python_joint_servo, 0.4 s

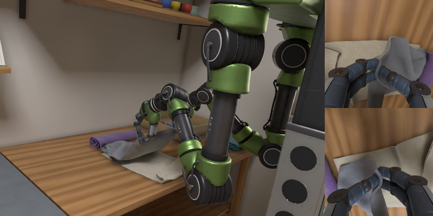R joints -27 -8 138 -25 -80 -155, 451 -101 146, 26 0 -97, -96 8 -26, 0, tips 0 -5 142, 12 6 144, -12 6 145. L joints -26 -7 136 -24 -79 -156, 459 105 143, 26 0 -97, 96 8 26, 0, tips 0 5 141, 12 -8 144, -12 -7 144. Torso joints 588. Base. Camera -284 892 533, 62 -75 -23, -74 -66 13
right.servo_j([-0.477, -0.133, 2.400, -0.442, -1.399, -2.711])
right.gripper.move(0.000)
right.move_thumb(0.000, -0.005, 0.142)
right.move_index(0.012, 0.006, 0.144)
right.move_middle(-0.012, 0.006, 0.145)
left.servo_j([-0.448, -0.125, 2.382, -0.421, -1.379, -2.718])
left.gripper.move(0.000)
left.move_thumb(0.000, 0.005, 0.141)
left.move_index(0.012, -0.008, 0.144)
left.move_middle(-0.012, -0.007, 0.144)
torso.move(0.588)
base.move(0.000, 0.000, 0.000)

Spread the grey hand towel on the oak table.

right.servo_j([-0.474, -0.016, 2.481, -0.421, -1.612, -2.796])
right.move_thumb(0.000, 0.012, 0.133)
right.move_index(0.012, -0.008, 0.137)
right.move_middle(-0.012, -0.009, 0.137)
left.servo_j([-0.441, -0.013, 2.464, -0.387, -1.594, -2.804])
left.move_thumb(0.000, -0.011, 0.132)
left.move_index(0.012, 0.007, 0.137)
left.move_middle(-0.012, 0.007, 0.138)
